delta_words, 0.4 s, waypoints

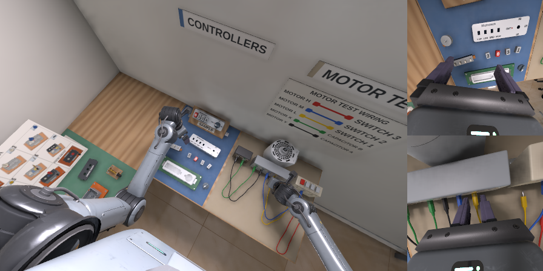R 379 899 87, 21 91 37, 87 0 -49, 25. L -117 779 304, 6 100 -1, 64 -4 -77, 94. Base. Camera 959, 0 93 36, 100 0 0

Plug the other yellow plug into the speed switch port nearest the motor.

R right 40 up 20 near 50 tipaway 0 L away 1 B500500500
